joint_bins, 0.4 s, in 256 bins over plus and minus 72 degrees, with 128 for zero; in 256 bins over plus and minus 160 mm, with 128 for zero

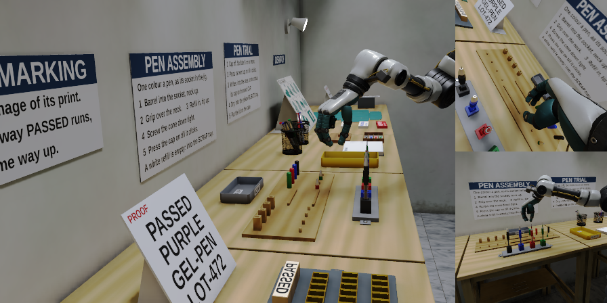R joints 7 30 102 11 -74 33, 476 -428 158, 3 -1 -100, 89 -46 3, 18, tips 15 30 124, 24 63 125, 6 63 125, -10 40 66, -22 39 60. Torso joints 457. Base. Camera 1478 355 394, -62 -76 -20, -77 64 -5

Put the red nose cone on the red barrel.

121 142 114 159 156 97 49 128 128 128 128 128 128 128 128 128 128 128 128 128 128 128 128 128 128 128
